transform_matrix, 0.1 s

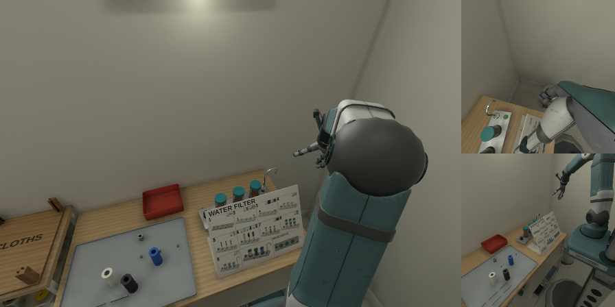R 496 -322 435, 47 36 -81, -17 -86 -48, 96, tips 15 -12 123, 21 106 124, 4 106 125. Base. Camera 21 145 940, 74 -25 -62, -32 -95 0
matrix: 0.869 -0.167 0.466 0.496 -0.359 -0.861 0.361 -0.322 0.341 -0.481 -0.808 0.435; gripper: 0.096; thumb: 0.015 -0.012 0.123; index: 0.021 0.106 0.124; middle: 0.004 0.106 0.125
base: 0.000 0.000 0.000

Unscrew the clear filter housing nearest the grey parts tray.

matrix: 0.806 -0.280 0.522 0.534 -0.514 -0.769 0.381 -0.265 0.295 -0.575 -0.763 0.416
